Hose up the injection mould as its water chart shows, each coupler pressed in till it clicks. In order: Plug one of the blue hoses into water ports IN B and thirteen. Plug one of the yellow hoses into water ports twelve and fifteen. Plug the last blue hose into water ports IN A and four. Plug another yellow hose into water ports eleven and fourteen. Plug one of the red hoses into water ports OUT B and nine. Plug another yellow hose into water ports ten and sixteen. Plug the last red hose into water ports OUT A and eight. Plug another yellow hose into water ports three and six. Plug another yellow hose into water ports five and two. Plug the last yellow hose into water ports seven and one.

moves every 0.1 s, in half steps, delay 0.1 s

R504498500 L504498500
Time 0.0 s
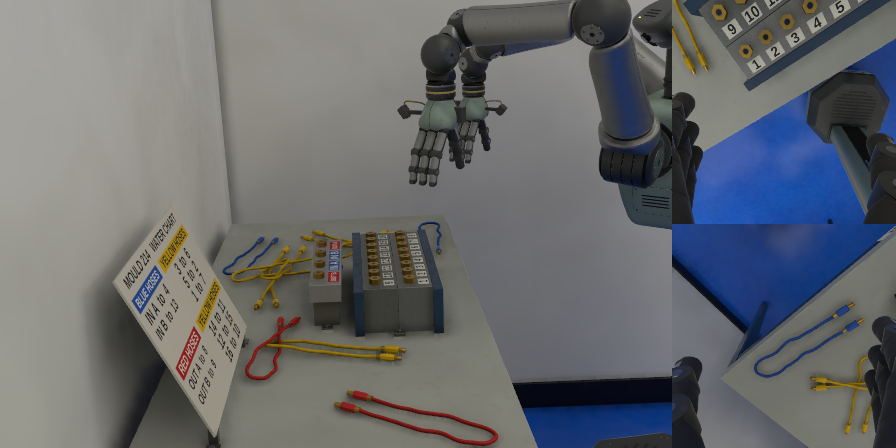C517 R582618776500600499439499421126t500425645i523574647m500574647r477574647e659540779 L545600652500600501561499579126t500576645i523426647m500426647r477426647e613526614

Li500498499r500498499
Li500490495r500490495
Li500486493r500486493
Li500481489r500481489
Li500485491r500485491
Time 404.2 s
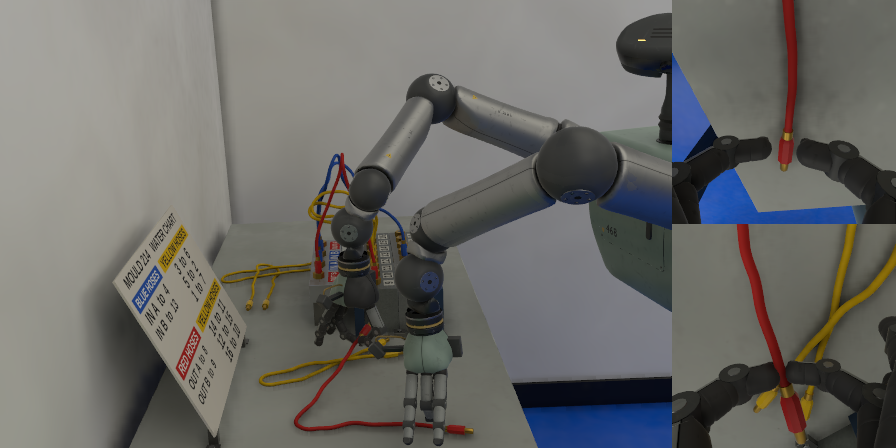C517 R497669598500600500422500563002t500488629i523578645m500508632r477587642e541563650 L527675539509599492531505595017t500518629i523397629m500484631r477399631e571563502

L502540500
L502534500e486540497
L502520500e490532494
L504510498t500499501m500502500r500498498e496516496
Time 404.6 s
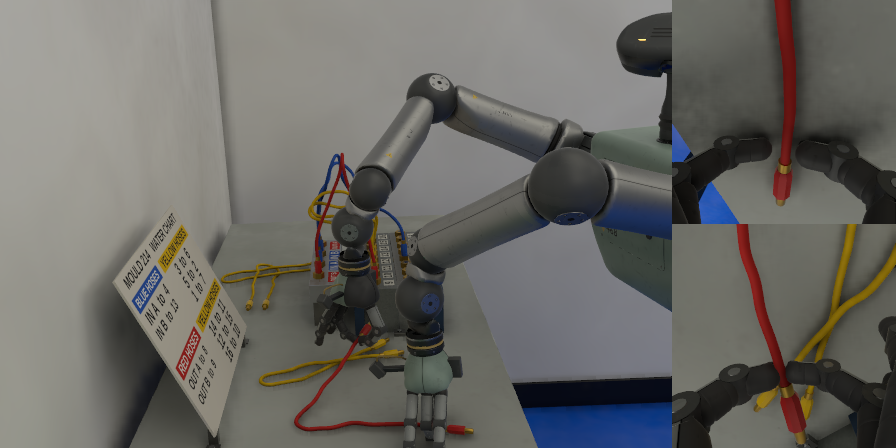C517 R497668598500600500422500563002t500488629i523578645m500508632r477587642e541562650 L527683540509599492531505595015t500517627i523397629m500484630r477399631e568570502

Lt500496502m500504501
hold
L502508496m500504501
Lt500498502m500504501
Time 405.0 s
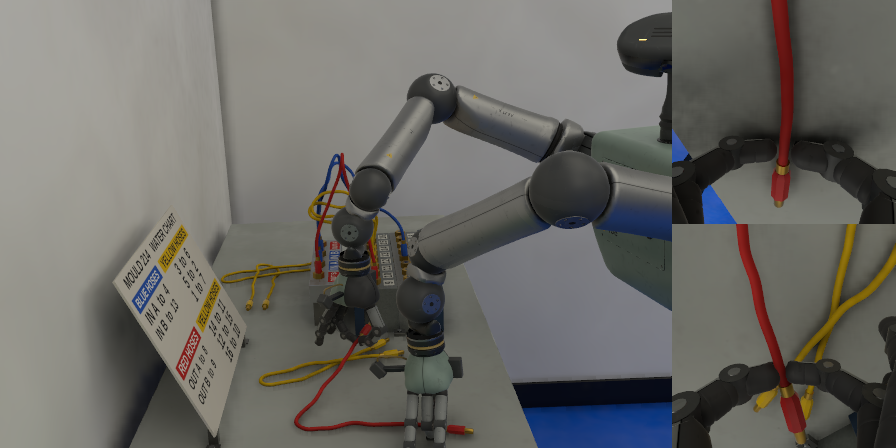C517 R497669598500600500422500563002t500488629i523578645m500508632r477587642e541563650 L527683540508599493531505595008t500514627i523397629m500488629r477400631e568571501

hold
Lt500498502m500504501
hold
Lt500498502m500504501
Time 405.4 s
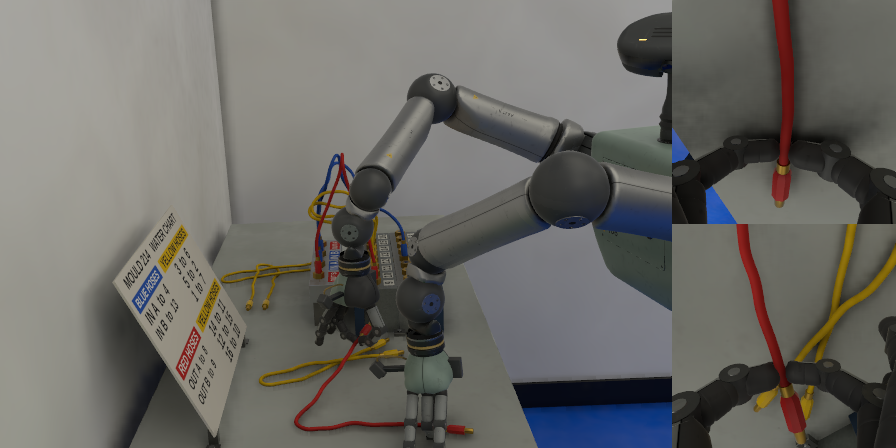C517 R497669598500600500422500563002t500488629i523578645m500508632r477587642e541563650 L527683540508599492531505595005t500512627i523397629m500490630r477400631e568571501

Lt500501501m500502500r500498498
Lt500499500i500502502m500505498r500500499
Lt500497499i500506505m500508496r500503503
Li500508506r500506505
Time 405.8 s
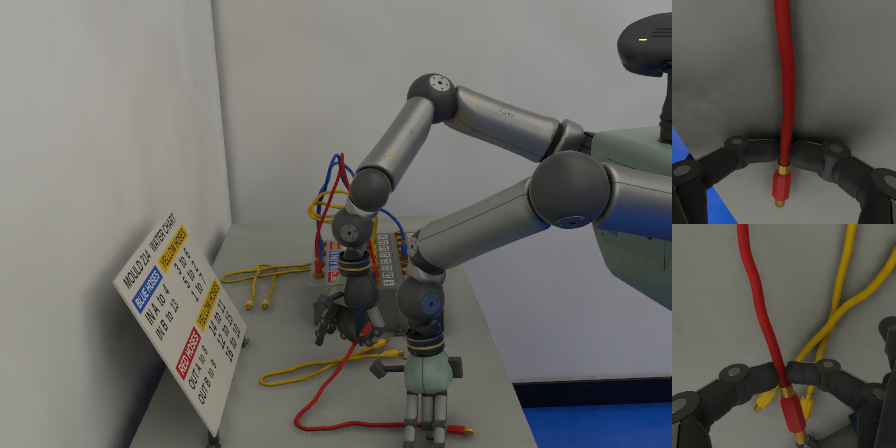C517 R497669598500600500422500563002t500488629i523578645m500508632r477587642e541563650 L527683540508599492531505595004t500512627i523398630m500491629r477401633e568571501

Li500507505r500506505
Li500506505r500506504
Li500507504r500505503
Li500507504r500504503
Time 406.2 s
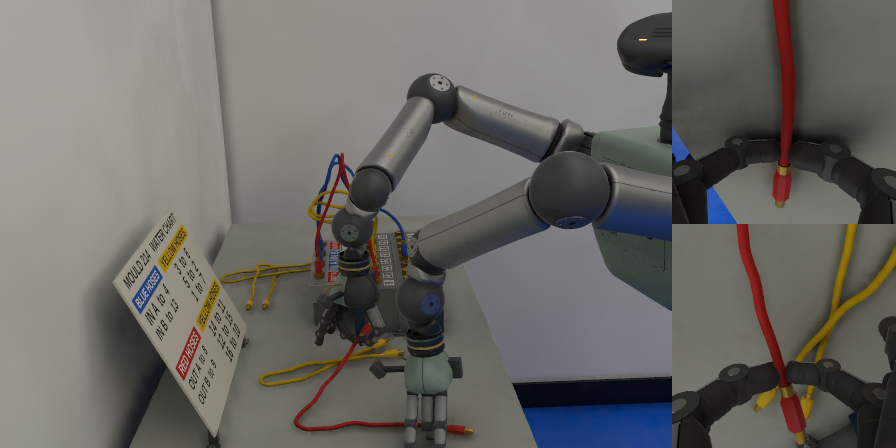C517 R497669598500600500422500563002t500488629i523578645m500508632r477587642e541563650 L527683540508599492531505595004t500512626i523405636m500491629r477409638e568571501

R502496498 L504502498t500495499i500507504m500510496r500505503
R504480498500504502500 L502480498500496504500t500490495m500517489r500503501
R508460498498510504500 L500448500500494508500t500485491i500507504m500524481r500500499
R512440498498514506500 L496412504502490512500t500484490i500507504m500525480r500503501
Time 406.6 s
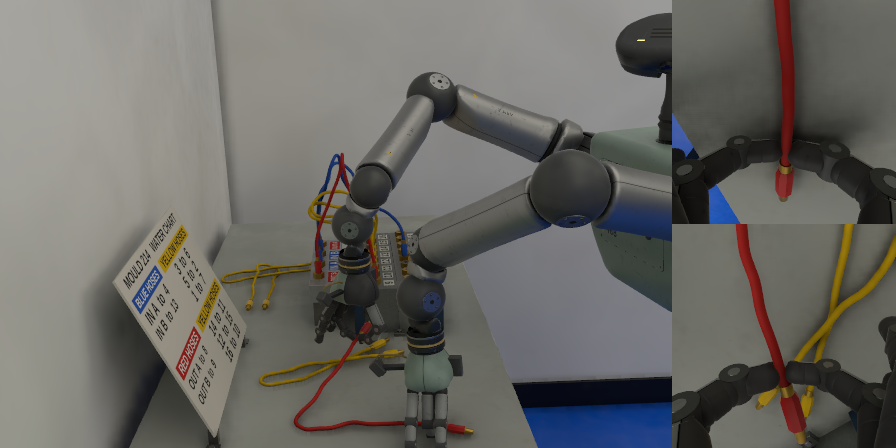C517 R497666598500600500423500564002t500488629i523578645m500508632r477587642e542562650 L527681539506600493529505596002t500511627i523411639m500492629r477414641e569571500

R514428497498516506500 L496390504504486512500t500487493i500507504m500521486r500507504
R514422495496518506500 L494380504505486514500t500491495i500507504m500516490r500507504
R512420496496520506500 L492380504505486514500t500493497i500507503m500512493r500507503
R512416494496522506500 L492384506505482514500i500506503m500513493
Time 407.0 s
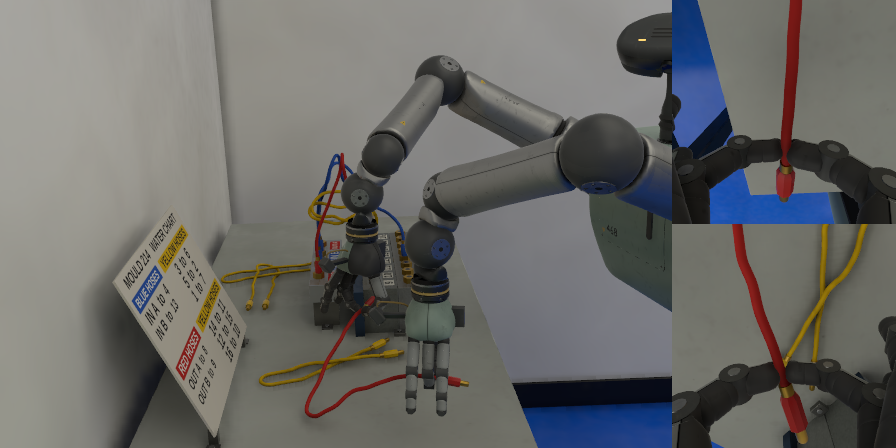C517 R500651597495600497432498574002t500488629i523578645m500508632r477587642e546555655 L525657541497600495520505598001t500511627i523419643m500492630r477420644e576559495

R516408491496526508500 L488384506503478514500r500503501
R518402491494530510500 L488384508502476512500i500501501m500513492e535446515
R520402491492532512500t500510495m500483489r500502498 L488388510501474514500t500491496m500515491e541434526
R522416491489532524500t500511493m500481486 L490408512499474526500t500492496m500514491e543444516
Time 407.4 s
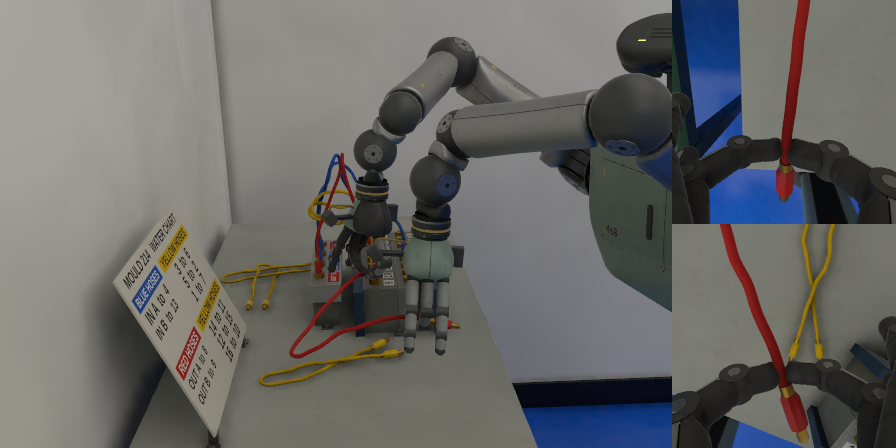C517 R503631595487599495449498586002t500488629i523578646m500508632r477587642e553546659 L522632542487599496502504600002t500511628i523423645m500492630r477423645e585547494

R520432491485532537500t500509495i500499500m500483489r500502499 L490428512498476540500m500513492r500499500
R520454491482528547500m500484490 L494452510498478552500
R516462489480524555500m500485490e532484539 L492462506498480560500
R500452490480516553500i500501500e529482525 L484454501496486558500
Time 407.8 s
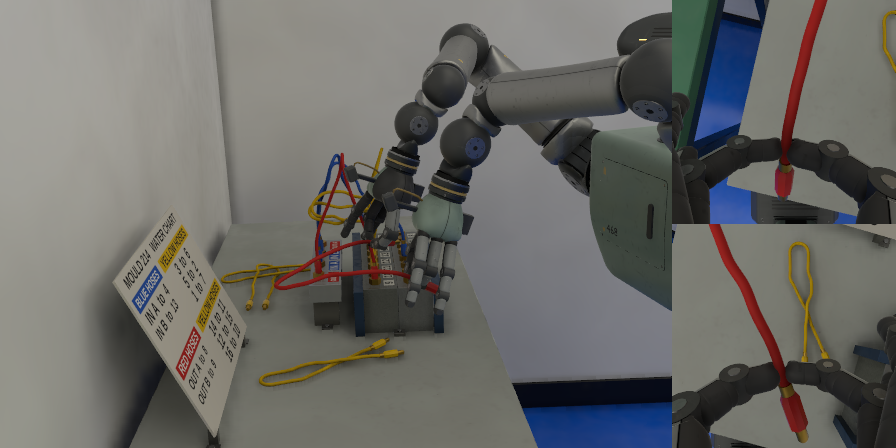C517 R506618594458590490470497595002t500488629i523576646m500508632r477586642e560541668 L519618544458590490483503599002t500511628i523423645m500492631r477422645e594537495

R480436493482510549500e527484517 L472436495494492552500
R466424495488504545500 L464422489494496546500
R458418496492502542500 L459418486492498542500
R456412496492500540500 L457414482492500540500t500491495m500515490
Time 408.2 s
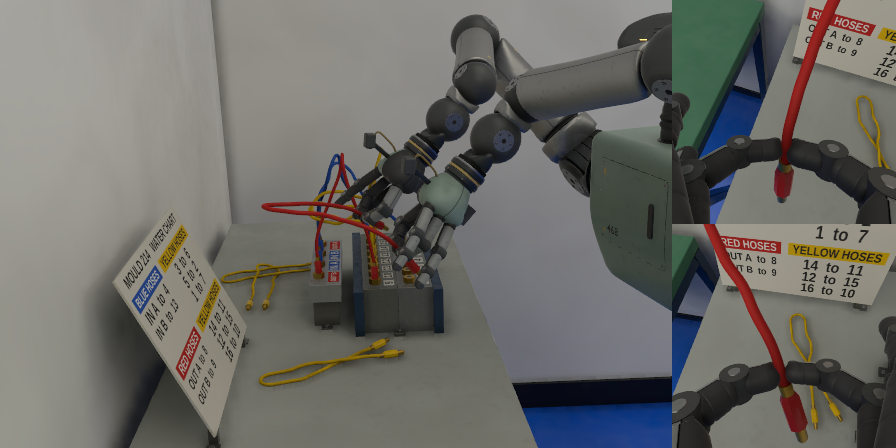C517 R500603592428568483477500597002t500488629i523578646m500508632r477587641e566537673 L512603543428568483477500597002t500511628i523423645m500492631r477422645e600532495

R456414496492500538500t500510494i500500499m500482488 L457414482492500540500t500492496m500514492e518486503
R454412496492500540500t500512493m500479485 L457412482492500540500t500490494m500516489
R454414498492500540500t500514491m500477482e504498506 L457414484492500540500t500489493m500519487e502500498
R458422498491500536500t500515490m500475480e502500506 L461422484491500536500t500487492m500521485
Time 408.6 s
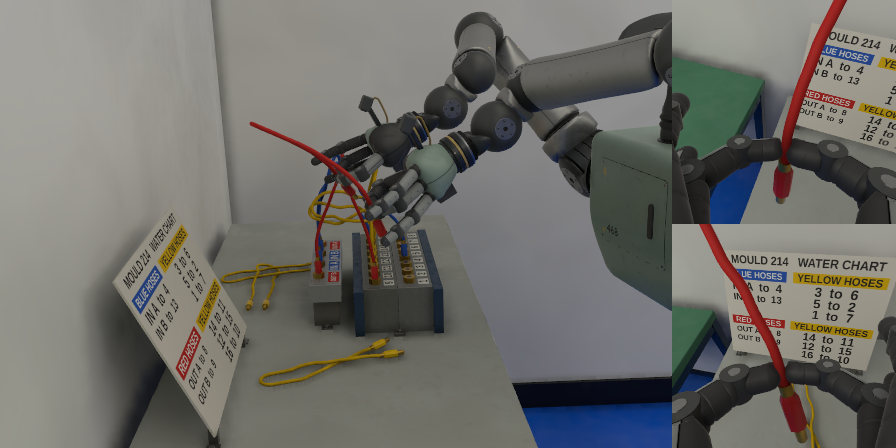C517 R489584591412543480477500597002t500489628i523577645m500508632r477587641e569536674 L501584539412543480477500597001t500511628i523423645m500492630r477422645e604529496

R464430495493500532500t500516489m500473478e498502504 L465432485493500532500t500486490m500524482
R472444497495500526500t500517488m500472476e496504502 L474444489495500526500t500484489m500525480
R482460499495500520500 L484460493497500520500t500483489m500526479
R492478500m500472477 L492478496
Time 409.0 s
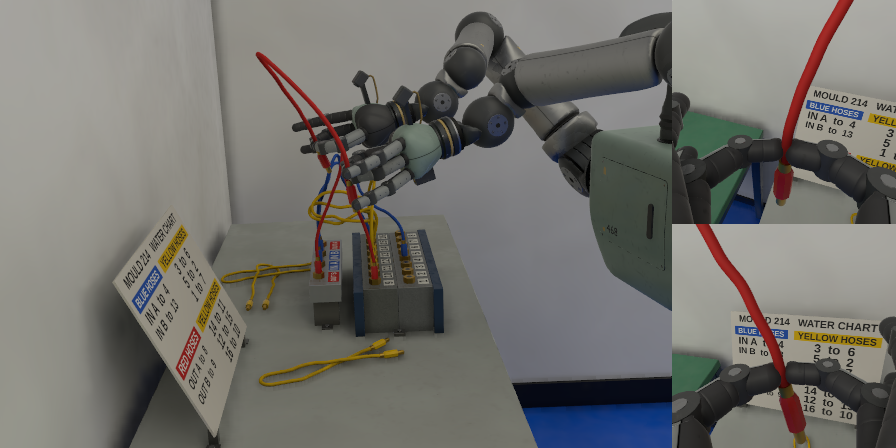C517 R481570590405522478477500597001t500489628i523578645m500508631r477587641e569536675 L494570536405522478477500597000t500510628i523423645m500493630r477422645e604529496

R500492500t500516490i500499501m500474479 L500492498t500485490m500525481r500501500
R504498500500500502500t500512492i500497502m500478484r500500499 L504498498500500502500t500488493i500502501m500521486r500503501
Rt500509495i500496502m500483489r500499500 L504500500t500491495i500504501m500516490r500504502
Rt500508496i500498501m500485491 Lt500492496i500502501m500514492r500502501
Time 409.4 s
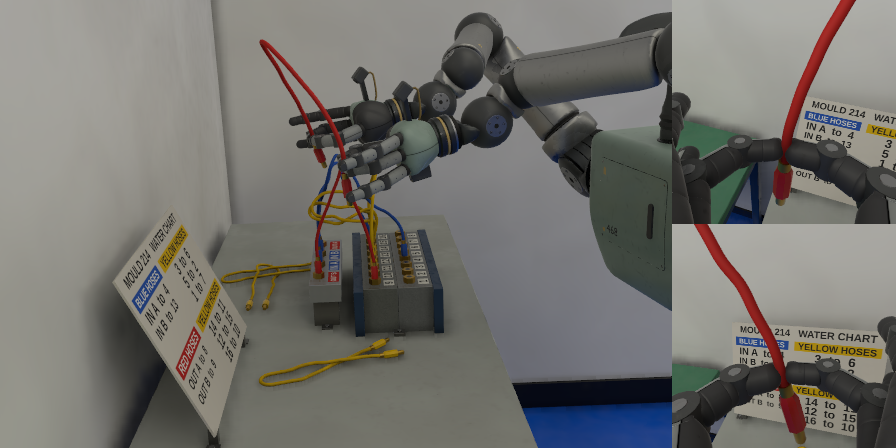C517 R481568591404519478477500597001t500489628i523576646m500508631r477586642e569536676 L493569536404519478478500597000t500510628i523424646m500492631r477424646e605529495

Ri500501500r500503498 Li500499500m500514491r500499500
Ri500502499r500506497 Li500498499r500498499
Li500498499r500498499
hold
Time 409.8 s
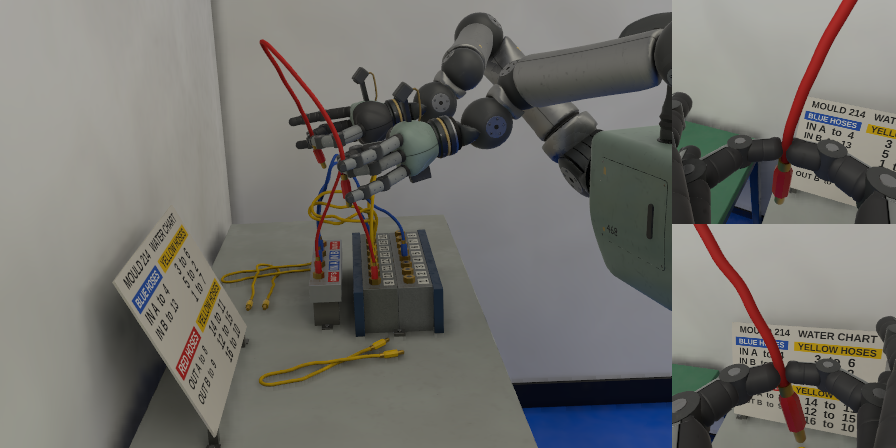C517 R481569591404519478477500597002t500489628i523576646m500508632r477585643e569536676 L493569536404519478478500597001t500511629i523424646m500492631r477424646e604529495

Lr500499499
Ri500501500r500499500
Rr500498501
Rr500497502
Rr500496502
Rr500497501
